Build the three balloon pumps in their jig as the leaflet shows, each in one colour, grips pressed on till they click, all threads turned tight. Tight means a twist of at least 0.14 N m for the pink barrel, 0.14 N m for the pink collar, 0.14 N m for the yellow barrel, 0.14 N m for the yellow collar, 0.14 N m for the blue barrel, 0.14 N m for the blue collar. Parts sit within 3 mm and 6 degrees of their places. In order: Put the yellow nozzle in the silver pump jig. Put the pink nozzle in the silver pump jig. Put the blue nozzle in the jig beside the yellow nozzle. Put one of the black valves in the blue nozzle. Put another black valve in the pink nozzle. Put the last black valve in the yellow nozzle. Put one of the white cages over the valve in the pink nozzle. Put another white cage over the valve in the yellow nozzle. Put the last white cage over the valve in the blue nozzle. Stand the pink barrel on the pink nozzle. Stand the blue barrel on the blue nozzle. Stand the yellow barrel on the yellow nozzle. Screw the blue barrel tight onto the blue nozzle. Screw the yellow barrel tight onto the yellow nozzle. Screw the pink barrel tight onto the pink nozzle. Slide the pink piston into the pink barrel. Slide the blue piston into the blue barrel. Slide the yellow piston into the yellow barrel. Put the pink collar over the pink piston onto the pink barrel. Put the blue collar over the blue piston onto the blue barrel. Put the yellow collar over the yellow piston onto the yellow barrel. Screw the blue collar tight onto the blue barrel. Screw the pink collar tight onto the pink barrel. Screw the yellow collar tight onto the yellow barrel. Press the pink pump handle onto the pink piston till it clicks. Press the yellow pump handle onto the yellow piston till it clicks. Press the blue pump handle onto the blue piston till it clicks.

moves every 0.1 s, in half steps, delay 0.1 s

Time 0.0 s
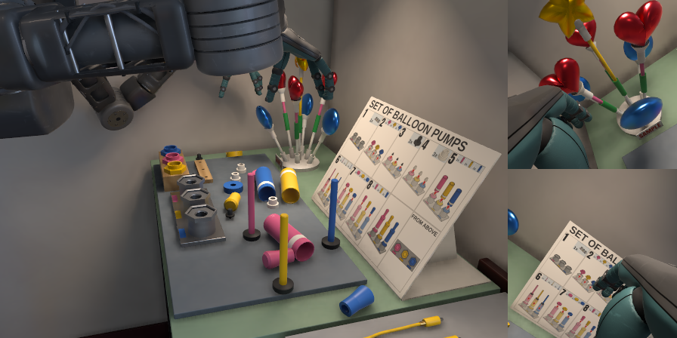C523 R521556476499600500596501526096t515488623i521606624m504606625r487607622e493513378 L487578583500600501404500472096t515512623i521394624m504394625r487393622e394586569

hold
Le508506488
Le521516470
Le530524457
Le533522454
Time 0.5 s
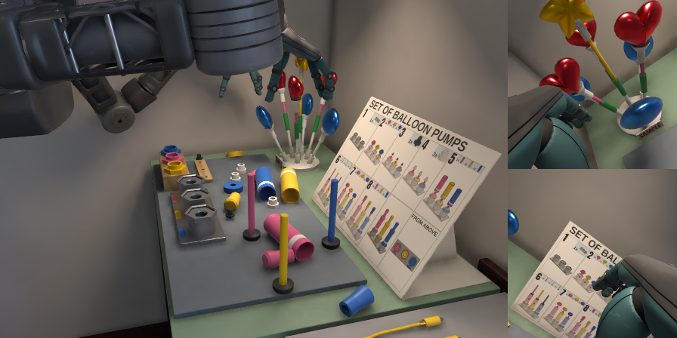C523 R521556476499600500596501527096t515488623i521606624m504606625r487607622e493513378 L487578583500600501404500473096t515512623i521394624m504394625r487393622e396588566

Le526516464
hold
L500500500
hold
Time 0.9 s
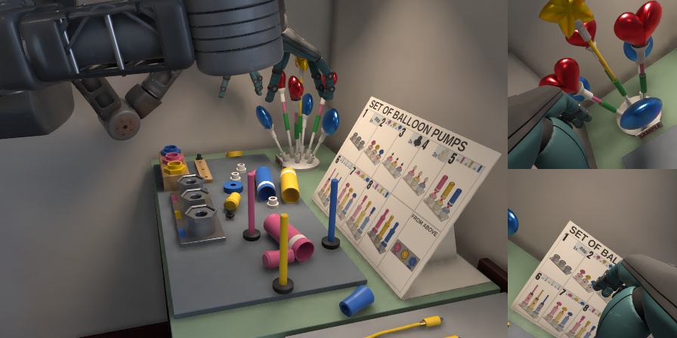C523 R521556476499600500596501527096t515488623i521606624m504606625r487607622e493513378 L487578583500600501404500472096t515512623i521394624m504394625r487393622e401591559

hold
L495478497
L487456496
L466436492
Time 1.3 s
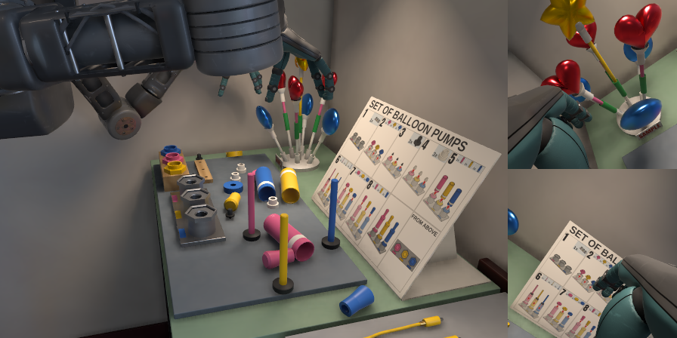C523 R521556476499600500596501527096t515488623i521606624m504606625r487607622e493513378 L486576583500600501404500472096t515512623i521394624m504394625r487393622e401591560

L449438486500504500500e486480538
L447466476500512500500e458484542
L460500472499518502500e445492531
L479514479497514501500e462500510
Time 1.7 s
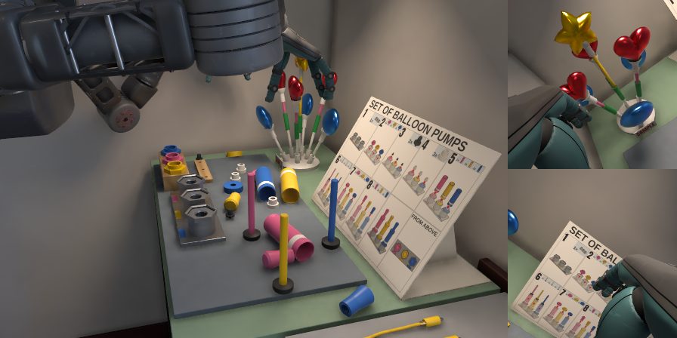C523 R521556476499600500596501527096t515488623i521606624m504606625r487607622e493513378 L477567579500600501402500479096t515512623i521394624m504394625r487393622e396587567

hold
hold
hold
hold
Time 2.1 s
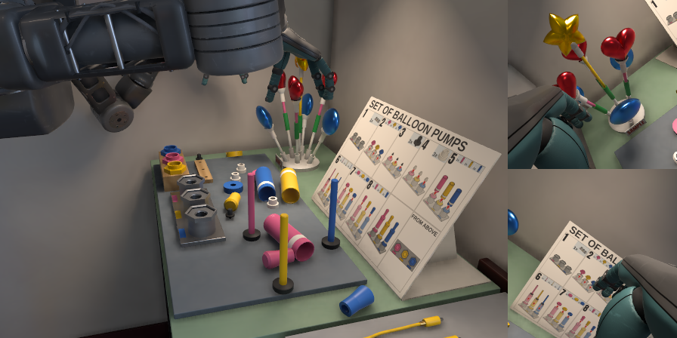C523 R521556476499600500596501527096t515488623i521606624m504606625r487607622e493513378 L476568578500600500402500482096t515512623i521394624m504394625r487393622e394587567

L492520494500496500500e471502504
L483540489500490500500e444506502
L471562486500484500500e427518485
L468572484500480500500e427528462
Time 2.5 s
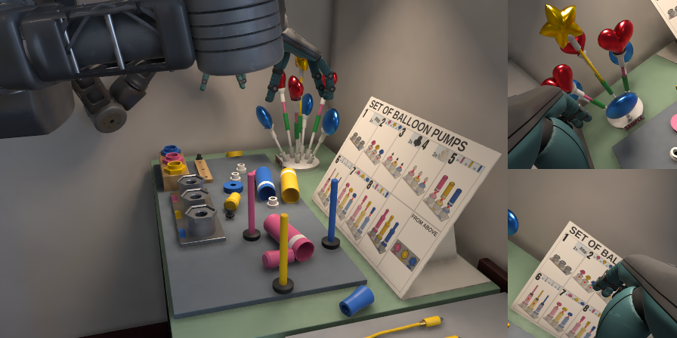C523 R521556476499600500596501527096t515488623i521606624m504606625r487607622e493513378 L473575576500600500403500476096t515512623i521394624m504394625r487393622e385589566

L467580482500478500500
L469576482500480500500
L471568486500482500500
L475556488500484500500
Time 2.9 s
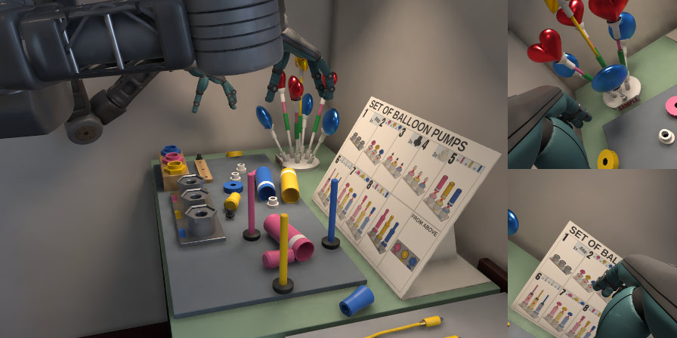C523 R521556476499600500596501527096t515488623i521606624m504606625r487607622e493513378 L467588573500600500407500464096t515512623i521394624m504394625r487393622e374593559

L481544489500488500500
L486534491500492500500
L493518497
L498506499500498500500
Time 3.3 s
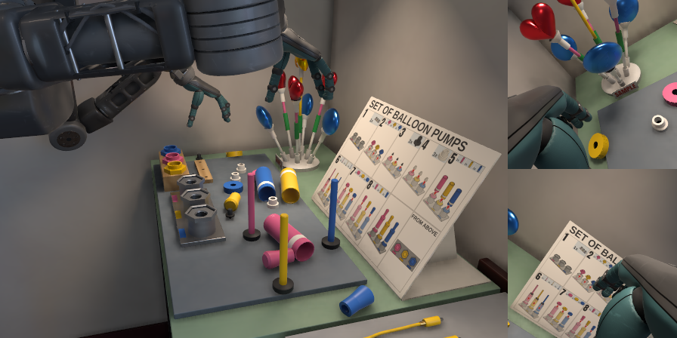C523 R521556476499600500596501527096t515488623i521606624m504606625r487607622e493513378 L464597571500600500410500457096t515512623i521394624m504394625r487393622e365596551

hold
hold
hold
R502506474502500496500
R502514445505500494500
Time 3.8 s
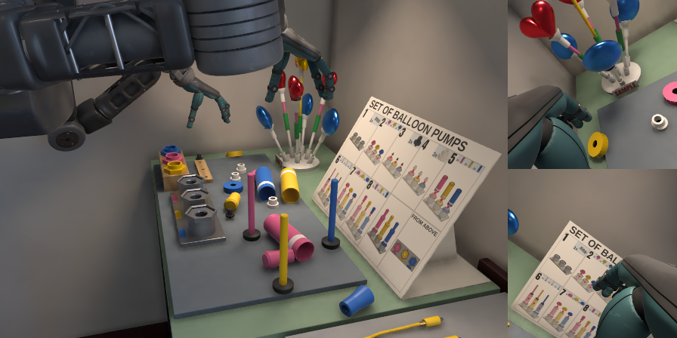C523 R521556476499600500596501527096t515488623i521606624m504606625r487607622e493513378 L464597571500600500410500457096t515512623i521394624m504394625r487393622e365596551

R503524412506500492500
R502528394507498490500
R505530380511498487500
R505534371511498487500
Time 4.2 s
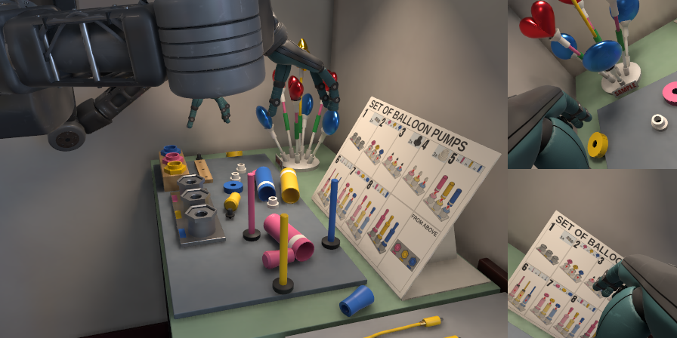C523 R522561458506600505596493527096t515488623i521606624m504606625r487607622e482518354 L464597571500600500410500457096t515512623i521394624m504394625r487393622e365596551

R505534367511500487500
R504536368511500487500
R506536369511498487500
R506536369511498487500
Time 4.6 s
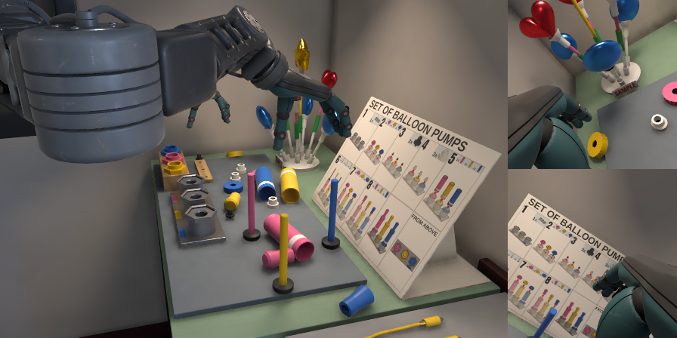C523 R523567435515598512595483527096t515488623i521606624m504606625r487607622e464522335 L464597571500600500410500457096t515512623i521394624m504394625r487393622e365596551

R507534368511500486500
R507536368511500486500
R507536368511498487500e368494469 Le499500502
R507536368511498487500
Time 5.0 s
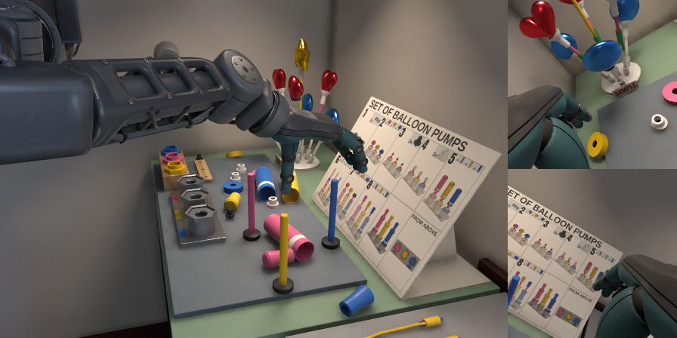C523 R524574408524595519592471526096t515488623i521606624m504606625r487607622e434522321 L464597571500600500410500457096t515512623i521394624m504394625r487393622e365596551

R508534370511500486500
R506536374511500487500 L500500500
R507532394509498491500
R510528420
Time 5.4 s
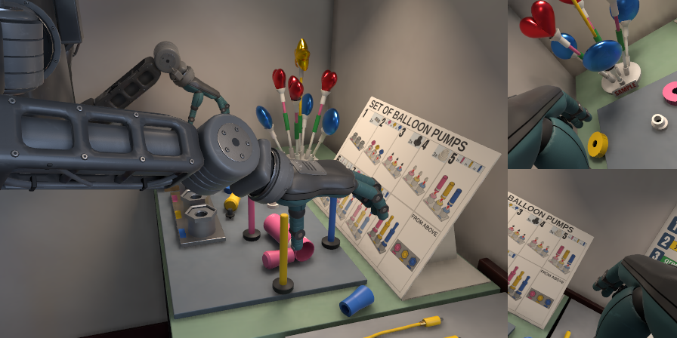C523 R526582378534590527588460524096t515488623i521606624m504606625r487607622e414517319 L464597571500600500410500457096t515512623i521394624m504394625r487393622e365596551

R511528436501496498500
R511528450496496503500
R513528464495494506500
R517528479493494510500
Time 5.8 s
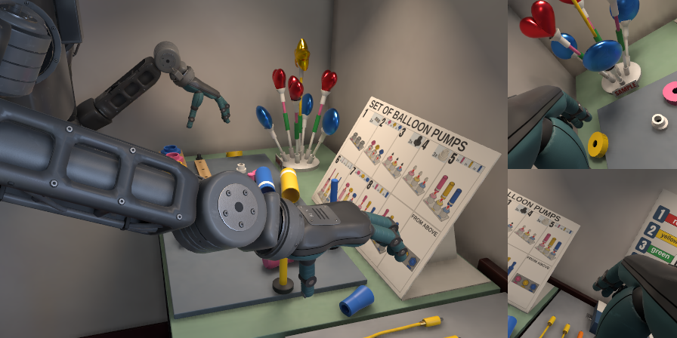C523 R528587366533590527588460527096t515488623i521606624m504606625r487607622e420507321 L464597571500600500410500457096t515512623i521394624m504394625r487393622e365596551

R518530486489492513500
R518530491487492514500
R516530494486492515500
R518530495486492515500
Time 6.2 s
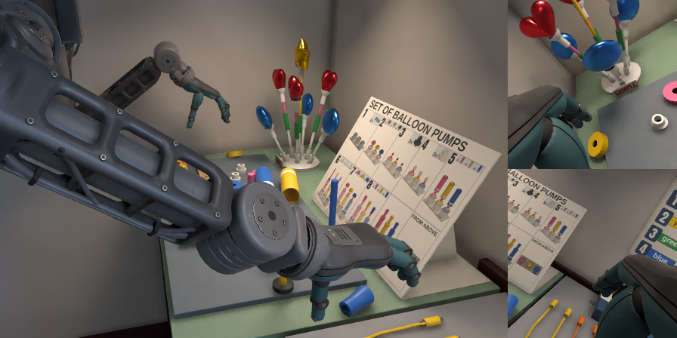C523 R531593363524594522589469535096t515488623i521606624m504606625r487607622e433500324 L464597571500600500410500457096t515512623i521394624m504394625r487393622e365596551

R518530495486492515500
R521532494484492514500
R521536494481492515500
R524538496481490517500
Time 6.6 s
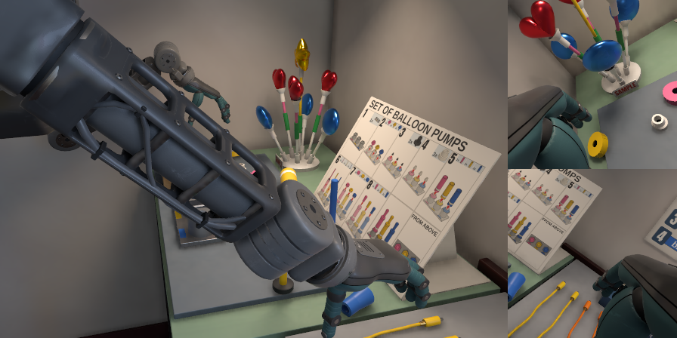C523 R534598362514598514589481541096t515488623i521606624m504606625r487607622e443495329 L464597571500600500410500457096t515512623i521394624m504394625r487393622e365596551

R530546508481488517500
R535554519481488517500e602494574
R533556536486492511500e588510565
R531548551e563524544
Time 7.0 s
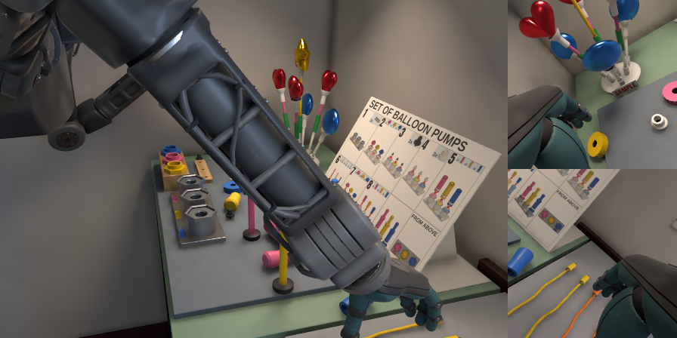C523 R540607364502600502587497550096t515488623i521606624m504606625r487607622e462492341 L464597571500600500410500457096t515512623i521394624m504394625r487393622e365596551

R525536550500500500500e534532517
R519526538e517532502
R511514523503502499500
hold
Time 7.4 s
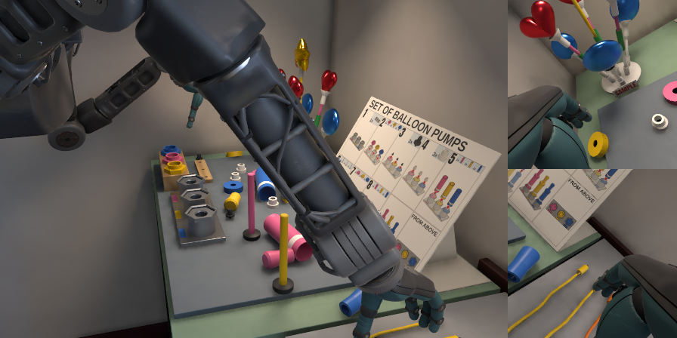C523 R546616374500600500586500551096t515488623i521606624m504606625r487607622e472498347 L464597571500600500410500457096t515512623i521394624m504394625r487393622e365595551

hold
hold
R500496500 L500496500
R500488500e502488501 L500488500e502490496
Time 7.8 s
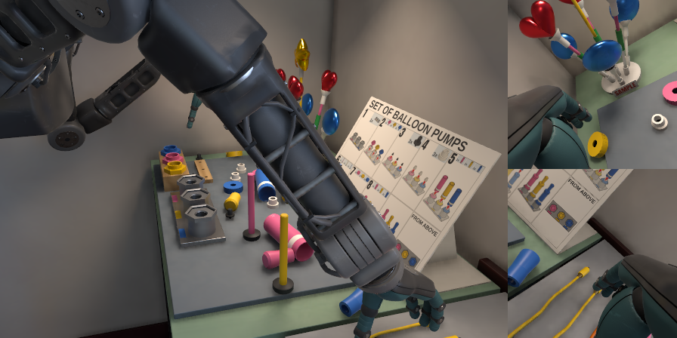C523 R546616375500600500586500551096t515488623i521606624m504606625r487607622e472498347 L464597571500600500410500457096t515512623i521394624m504394625r487393622e365595551

R500476500e502474501 L500476500e502476496
R503464499e502462501 L500464500e499462497
R500454500e499454502 L500454500e502456501
R500444500e498446504 L500444500e506454505
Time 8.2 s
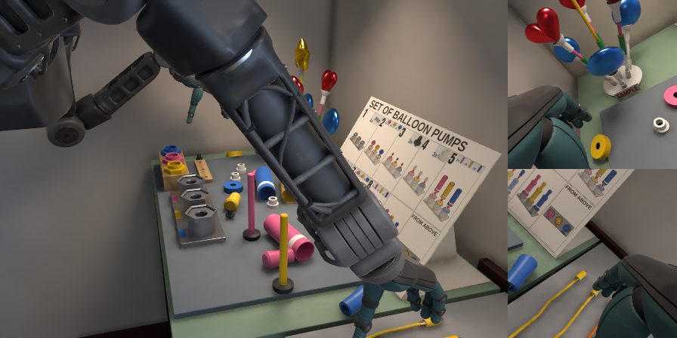C523 R546611375500600501586500551096t515488623i521606624m504606625r487607622e472494347 L464593571500600500410500457096t515512623i521394624m504394625r487393622e365591551

R500446500e498446504 L502446501e506456505
R500452500e501452503 L502452501e504456502
R500458500e500456500 L500456500e500456500
R500456500e500456500 L500456500e500456500
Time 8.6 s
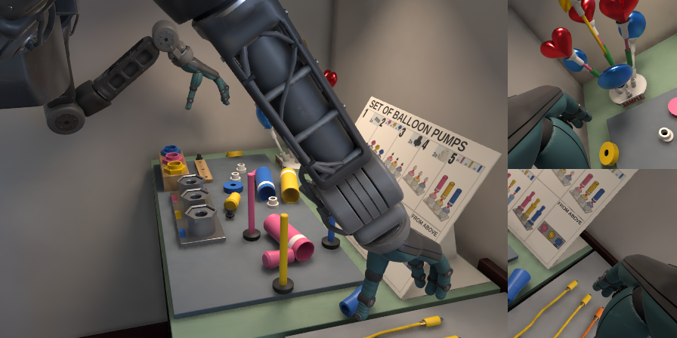C523 R546601375500600500586499551096t515488623i521606624m504606625r487607622e471483348 L464582571500600500410500457096t515512623i521394624m504394625r487393622e366582551

R500458500e500458500 L500458500e498456499
R500456500e500456500 L500458500e498456499
R500456500e500456500 L500456500e500456500
R500458500e500458500 L500458500e500456500
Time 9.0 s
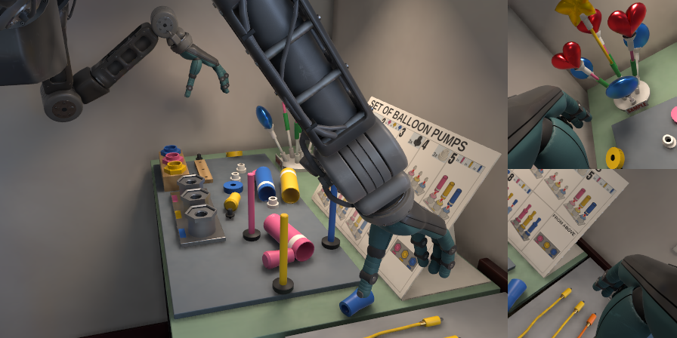C523 R546592375500600501586500551096t515488623i521606624m504606625r487607622e472474348 L464573571500600500410500457096t515512623i521394624m504394625r487393622e366573551

R500458500e500458500 L500456500e500456500
R500458500e500458500 L500458500e498456499
R500456500e500456500 L500456500e498456499
R500456500e500456500 L500456500e500456500
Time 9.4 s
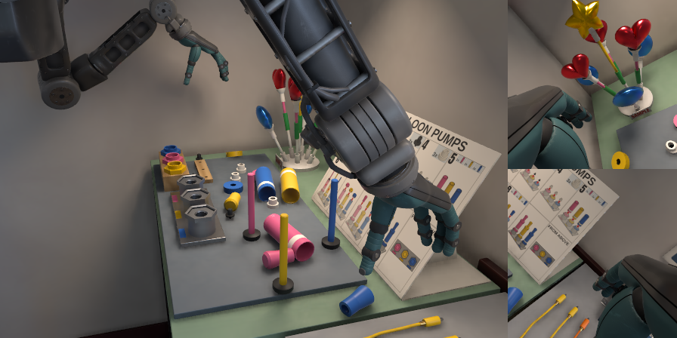C523 R546583375500600500586500551096t515488623i521606624m504606625r487607622e472465347 L464564571500600500410500457096t515512623i521394624m504394625r487393622e366564551

R500458500e500456500 L500456500e500456500
R500456500e500454500 L500456500e500456500
R500456500e500456500 L500456500e500456500
R500460500e501460498 L500460500e497456496
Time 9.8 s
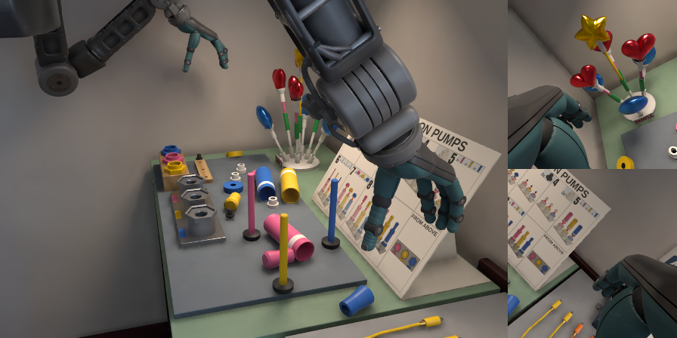C523 R546573375500600500586500551096t515488623i521606624m504606625r487607622e472454347 L464554571500600500410500457096t515512623i521394624m504394625r487393622e366553551

R500470500e502468496 L500470500e492456494
R500480500e502480496 L500482500e494470495
hold
hold
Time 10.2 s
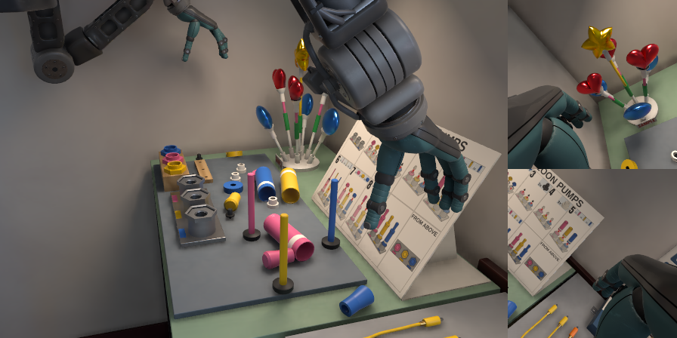C523 R546567375500600500586500551096t515488623i521606624m504606625r487607622e472450347 L464549571500600500410500457096t515512623i521394624m504394625r487393622e365547550

hold
hold
hold
hold
B494500500
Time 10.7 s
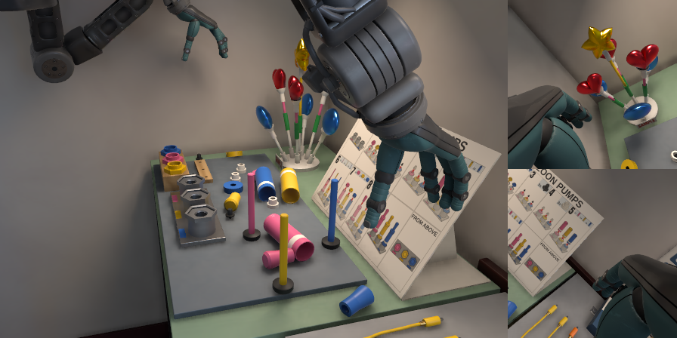C523 R546567375500600501586500551096t515488623i521606624m504606625r487607622e472450347 L464549571500600500410500457096t515512623i521394624m504394625r487393622e365547550

B480500500
B464501500
B454501500
B455501500
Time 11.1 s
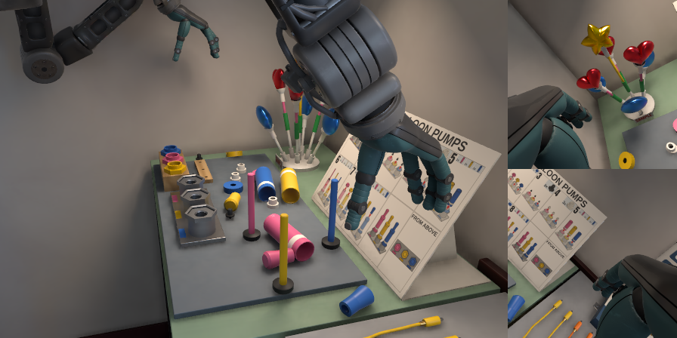C523 R538567372500600500586500551096t515488623i521606624m504606625r487607622e465450345 L455549568500600500410500457096t515512623i521394624m504394625r487393622e358547549

B467501500
B484500500
hold
hold
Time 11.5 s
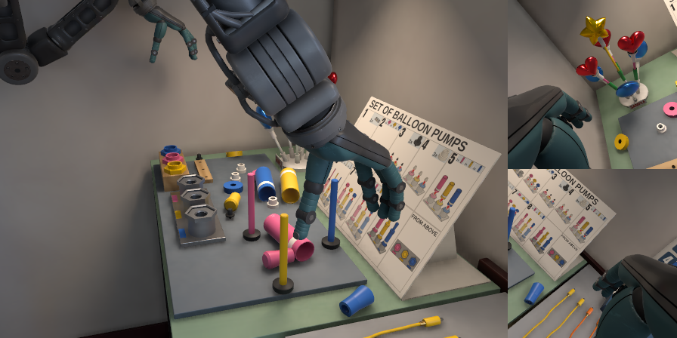C523 R525568369500600501586500551096t515488623i521606624m504606625r487607622e451450342 L443549565500600500410500457096t515512623i521394624m504394625r487393622e344547545

hold
hold
hold
L500500500
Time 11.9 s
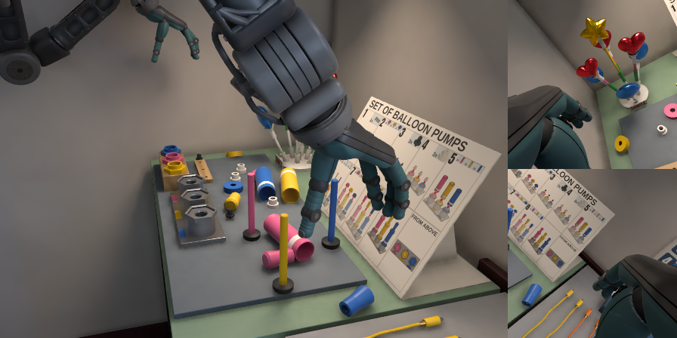C523 R527567369500600500586500551096t515488623i521606624m504606625r487607622e452450342 L444549565500600500410500457096t515512623i521394624m504394625r487393622e345547545

hold
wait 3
Lr500502500
Li501500500m501500500r500520501
Li502500500m502500500r501551487
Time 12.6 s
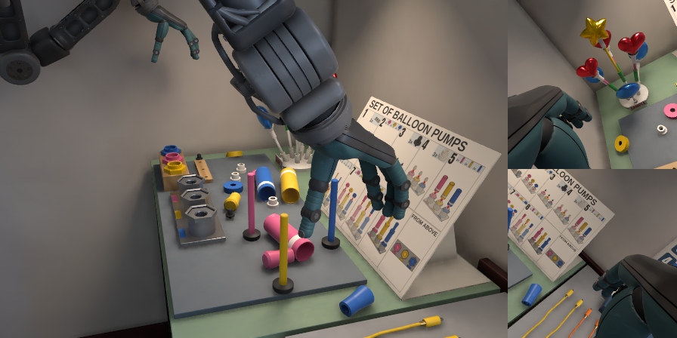C523 R526567369500600500586500551096t515488623i521606624m504606625r487607622e452450342 L444549565500600500410500457096t515512623i521394624m504394625r487394622e345547545

Li502500500r502562457
Lr502541448
hold
Lr501501484
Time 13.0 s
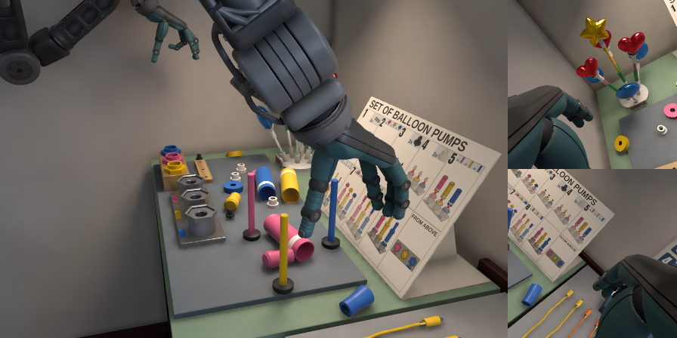C523 R526567369500600500586500551096t515488623i521606624m504606625r487607622e452450342 L444549565500600500410500457096t515512623i523394624m506394625r489460575e345547545

hold
L501504498t500495501i500507501m500506500r500500497
L499522488500502500500t500488501i500515501m500512500
L499544475500504500500t500487501i501514501m500512500
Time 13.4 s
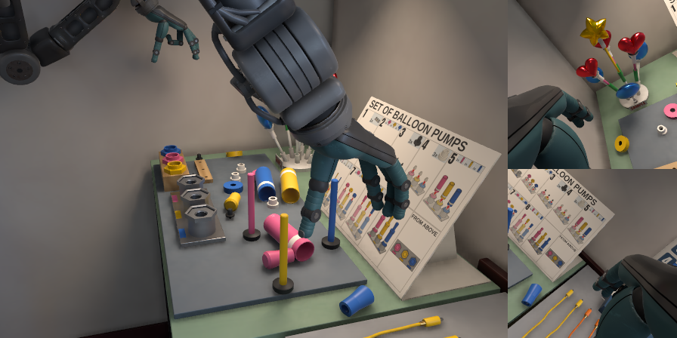C523 R526567369500600501586500551096t515488623i521606624m504606625r487607622e452450342 L444549565500600500410500457096t515509624i523400625m506397625r490460566e344547544

L498568459500508500500t500487500i501511500m500512500
L499586451500510500500t500488500i500510500m500512500
L499600442500512500500t500494500i500504500m500511500
L499608437500512500500t500494500i500504500m501505500
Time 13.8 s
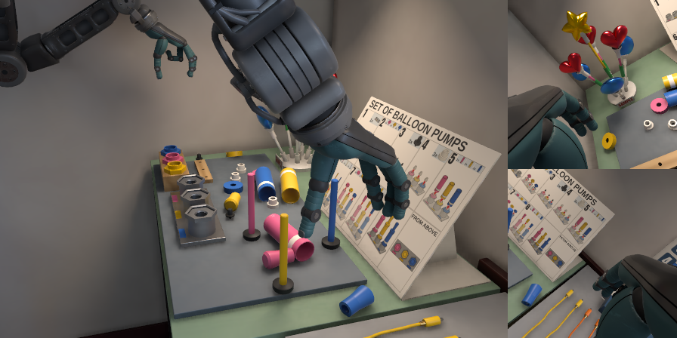C523 R526567369500600500586500551096t515488623i521606624m504606625r487607622e452450342 L444561558500600500408500461066t515494624i524414626m506412625r490460566e338548539

L498610435501512498500t500496500
L498608435501512498500t501482498i499509499m500507498r500499498
L498602439500510500500t500494500i500503500m500504500r500499500
L499592446500510500500t500503500i500499500m500500501r500500501
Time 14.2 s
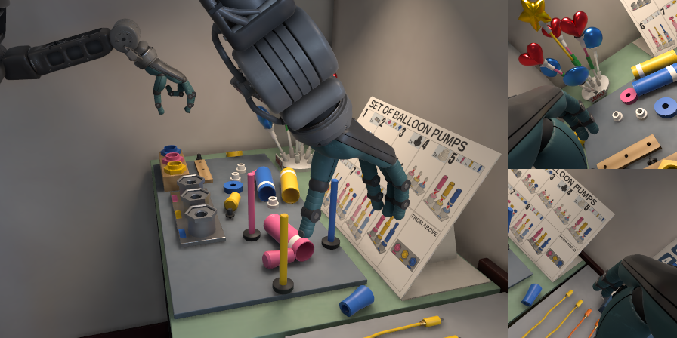C523 R526567369500600500586500551096t515488623i521606624m504606625r487607622e452450342 L443586544500600501405500470045t516481624i523422625m506421624r490460565e330547529

L500580455498508499500m500497501
L500568464498508499500
L500554478
L499540488
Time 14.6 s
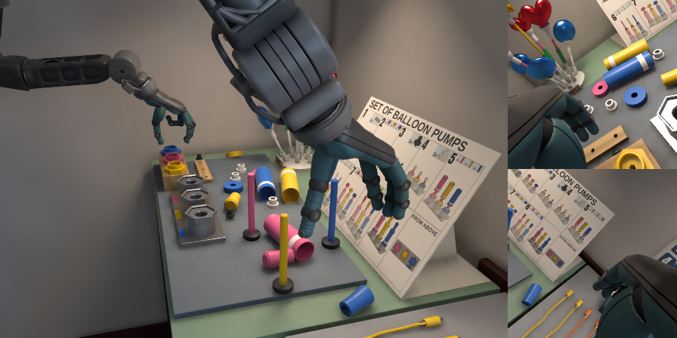C523 R526567369500600500586500551096t515488623i521606624m504606625r487607622e452450342 L443601536500600500403500475053t515487624i524419625m506419625r490460566e329547526

L500522496
L500510500
hold
hold
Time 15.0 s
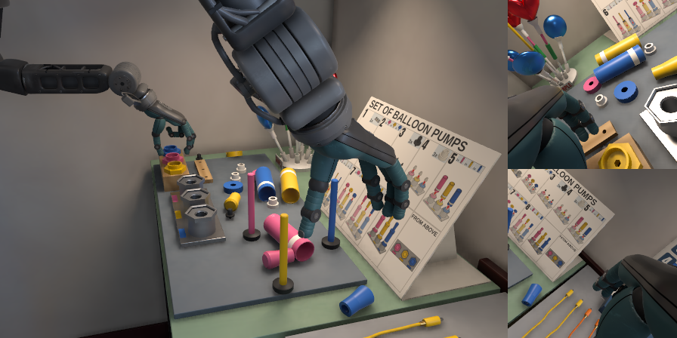C523 R526567369500600500586500551096t515488623i521606624m504606625r487607622e452450342 L443606534500600500403500476054t515488624i524419625m506419625r490460566e330548525

hold
L500510491t500496500i500502500m500502500
L500522482503500499500t500490499i500504499m500504499r500500498
L500530482t500495500i500502500m500502500r500500499
L500530491t500502500
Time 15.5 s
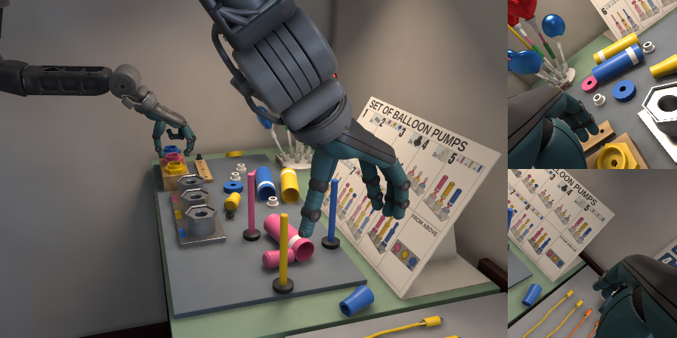C523 R526567369500600501586500551096t515488623i521606624m504606625r487607622e452450342 L443608533500600501403500476048t515484624i524421625m506421625r490460566e330548523

L500526500r500500501e504502506
L502520501m500499500e502500514
hold
hold
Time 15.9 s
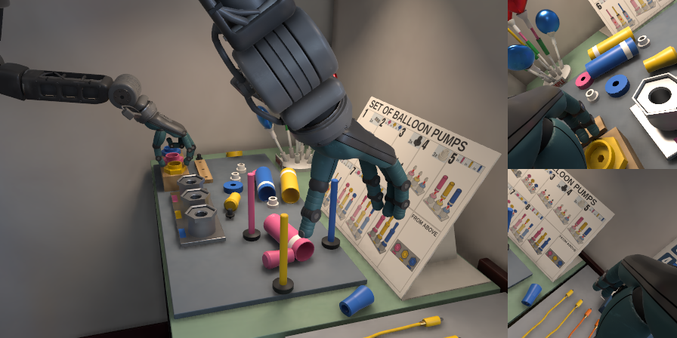C523 R526567369500600500586500551096t515488623i521606624m504606625r487607622e452450342 L443614532500600501403501476049t515485624i524421625m506421625r490460566e331548523

L500500500
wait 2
Lt500495500i500505500m500505500
hold
Lt500495500i500505500m500505500
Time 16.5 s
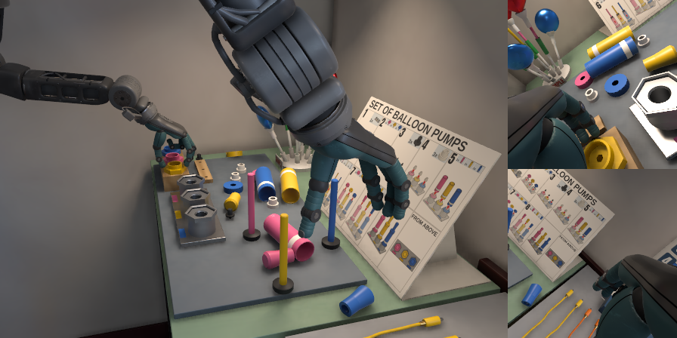C523 R526567369500600500586500551096t515488623i521606624m504606625r487607622e452450342 L443614532500600501403501476045t515483624i524424625m506423625r490460566e331548524

Lt500496500i500505500m500505500
Lt500501500i500505500m500501500
Li500505500
Li500505500m500499500
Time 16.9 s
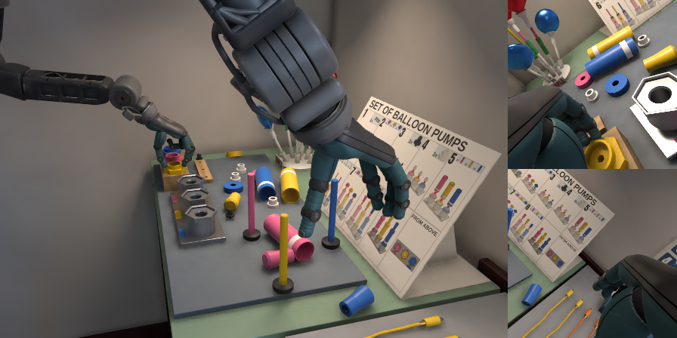C523 R526567369500600501586500551096t515488623i521606624m504606625r487607622e452450342 L443614532501600501403501476038t515482624i524430625m506426625r490460566e331548524

Li500505500
Lt500499500i500501500m500501500
L498502499t500492499i499504499m500505499r500500499
Lt501484498i499507498m500508498r500500497
Lt502480496i499510497m500509497
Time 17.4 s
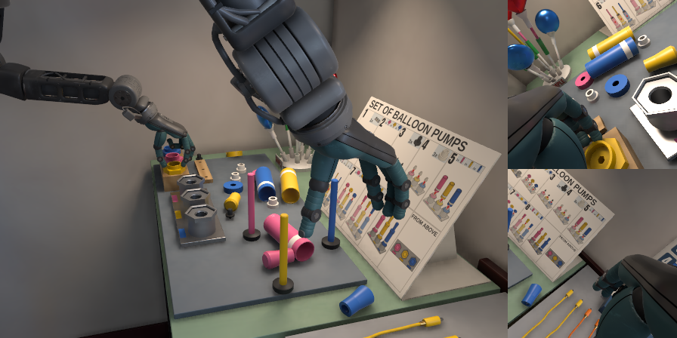C523 R527567369500600501586500551096t515488623i521606624m504606625r487607622e452450342 L443614532501600501403501476037t515481624i524432626m506427625r490460566e331548524

L500490500t502482496i499511497r500500497
L500472500t502481495i498514496m500507498r500500497
L502446496500502500500
L504422491500508500500t502481496r500500497
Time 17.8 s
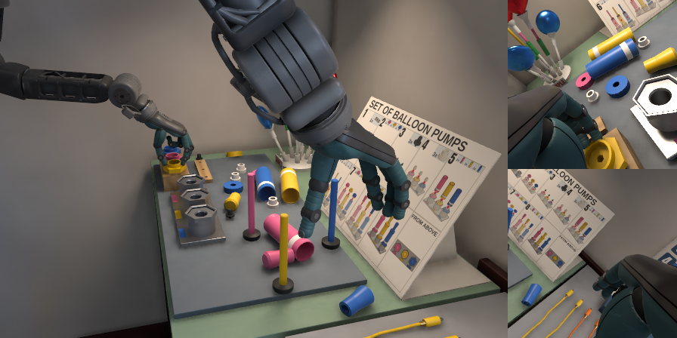C523 R526567369500600500586500551096t515488623i521606624m504606625r487607622e452450342 L443612532500600501403501476031t515478624i524432626m507432624r490460562e330548524

L516422468500522500500r500499497
L530444434500544500500
L540470408500560500500
L544488401498566499500t503480495m499506498r500499498
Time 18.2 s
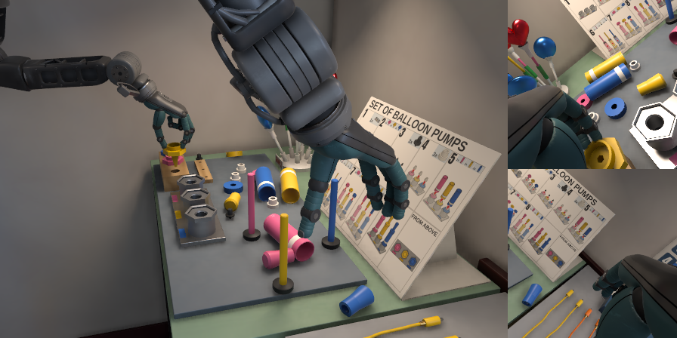C523 R526567369500600501586500551096t515488623i521606624m504606625r487607622e452450342 L446598525501600501400501491031t514479624i524433625m507432624r490459558e332548530

L544496401498568499500
L545500399498568499500
L544498401498566499500r500499499
L538498407498562499500
